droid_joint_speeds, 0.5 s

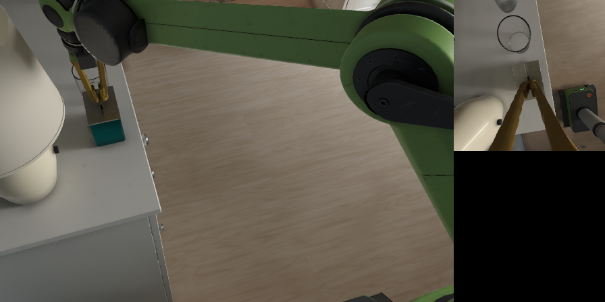R joints -40 44 110 -4 86 -140, 747 559 989, 8 0 -100, 0 -100 0, 1. Torso joints 223. Camera 58 525 1722, 52 -21 -83, -31 -95 5

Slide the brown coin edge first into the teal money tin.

[0.00, 0.01, 0.01, 0.00, 0.00, 0.00, 1.00, 0.000]
